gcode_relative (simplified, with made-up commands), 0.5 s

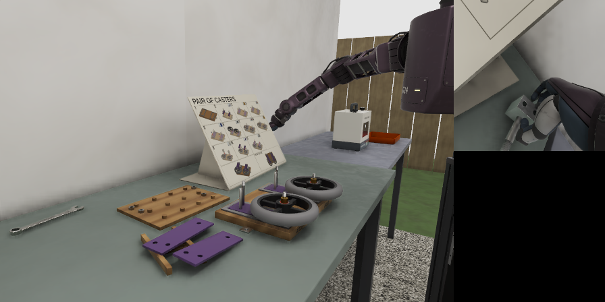R 453 -558 37, -1 -1 -100, 98 -21 -1, 25, tips 13 13 91, 13 65 92, 6 36 62, -8 34 55, -18 32 50. Base. Camera 493 803 307, 9 -97 -21, -100 -9 1

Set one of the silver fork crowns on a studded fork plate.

G91 G1 X0.0 Y0.0 Z0.0 A0.0 B0.0 C0.0 S15.6
M100 (thumb) 0.9 4.9 -0.7
M100 (index) 0.7 -9.7 0.1
